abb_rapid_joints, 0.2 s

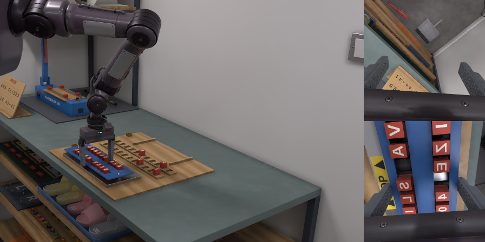R joints 35 91 -91 125 -39 -29 65, 205 -348 42, 0 -1 -100, -73 69 0, 99. L joints -28 130 31 111 -72 30 136, 443 319 364, 0 0 -100, 0 100 0, 110. Torso joints 885. Base. Camera -1256 -801 683, 95 10 -31, 13 -99 5
T_ROB_R: MoveAbsJ [34.6,90.5,-91.0,125.3,-39.2,-28.8,64.5], vmax, fine, tool0;
T_ROB_R: g_MoveTo 99.4;
T_ROB_L: MoveAbsJ [-28.2,130.1,30.5,111.3,-72.0,30.2,136.5], vmax, fine, tool0;
T_ROB_L: g_MoveTo 110.0;
Set_torso [885.2];
Set_base [0.0,0.0,0.0];

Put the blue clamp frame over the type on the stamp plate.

T_ROB_R: MoveAbsJ [34.2,90.3,-91.3,124.7,-37.9,-28.4,63.7], vmax, fine, tool0;
T_ROB_R: g_MoveTo 89.5;
Set_base [0.0,0.1,0.0];
